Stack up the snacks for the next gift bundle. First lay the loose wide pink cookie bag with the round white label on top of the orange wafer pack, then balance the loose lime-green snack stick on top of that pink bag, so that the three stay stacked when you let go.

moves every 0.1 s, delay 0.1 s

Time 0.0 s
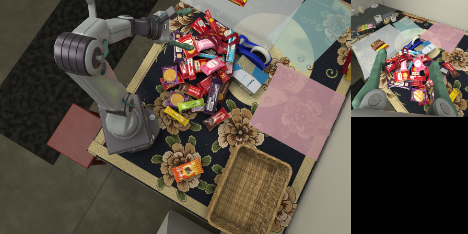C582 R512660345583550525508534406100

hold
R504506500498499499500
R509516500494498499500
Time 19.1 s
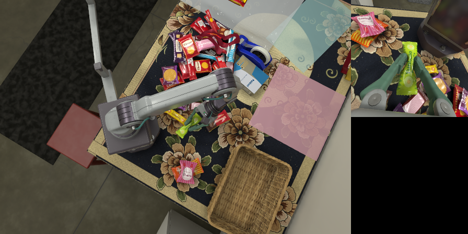C582 R512725266439561450435497576014

R499498461498481499500
R499498461498482499500
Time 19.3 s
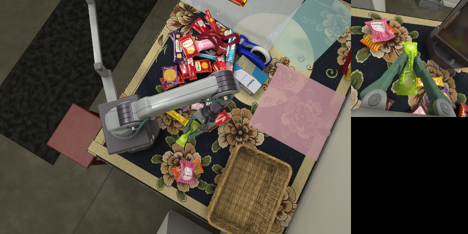C582 R512725257447561441425498566014

R499498461498482499500
R500497461499482500500
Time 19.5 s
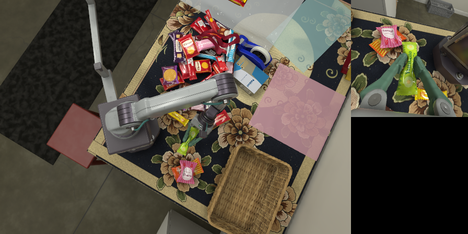C582 R511724248455561434417499556014

R500496459499481501500
R499496456498481501500
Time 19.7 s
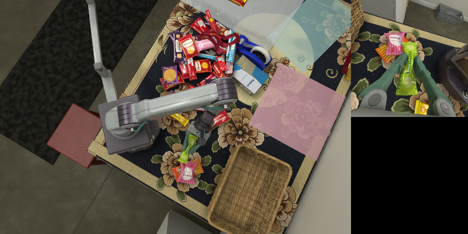C582 R511724240464560429410499544014

R500497455498482500500
R501500457499483500500
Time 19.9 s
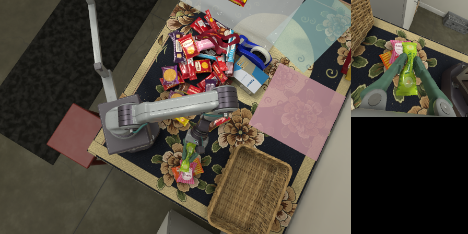C582 R511723230474559424405499531014

R502507468499487499500
R502512480499492499500
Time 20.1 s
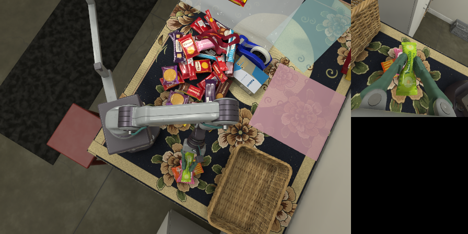C582 R511723221483559421402499520014

R502509491500496499500
hold
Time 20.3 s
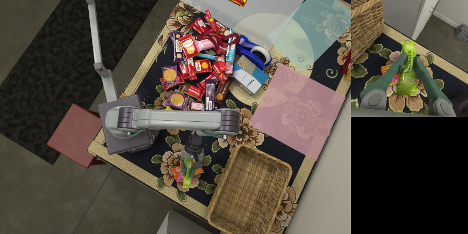C582 R511726218487559420401499516014

R500501500
hold
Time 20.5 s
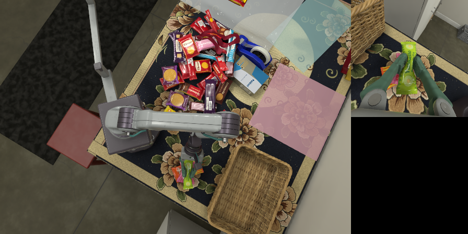C582 R512726218488560421401500515014

R500500500
hold
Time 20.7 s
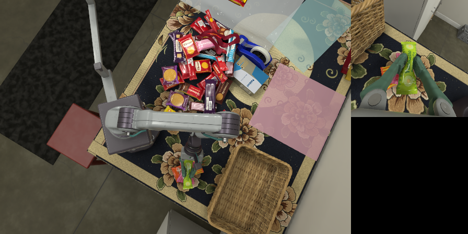C582 R512727218488559421401500515014

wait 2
R500504501
R501509501
R501512501
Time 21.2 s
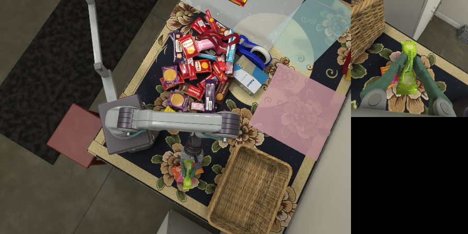C582 R512728218488559421401500515014

R500513501
R500512501
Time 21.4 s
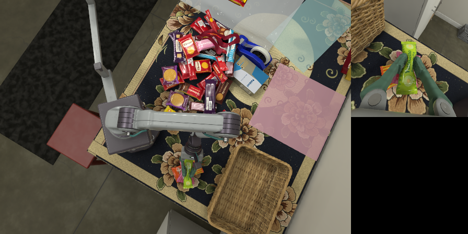C582 R512730218488559420401500515014

R500511501
R500509500
